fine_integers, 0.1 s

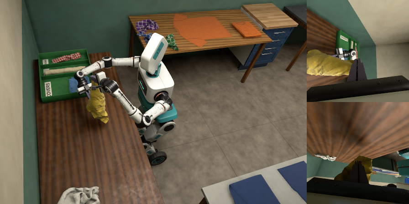R 527 25 154, -28 79 -54, -95 -33 0, 2. L 531 63 481, 30 -85 -43, 15 -41 90, 2. Base. Camera 690 1252 1606, -32 -59 -74, -93 34 12
52715,2477,15409,-19222,13707,10461,180,53059,6328,48086,19978,3417,2092,208,0,0,0

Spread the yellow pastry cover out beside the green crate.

53041,1458,16026,-19201,13773,10048,35,53367,6781,47999,20026,3950,2431,87,-2,-4,-4
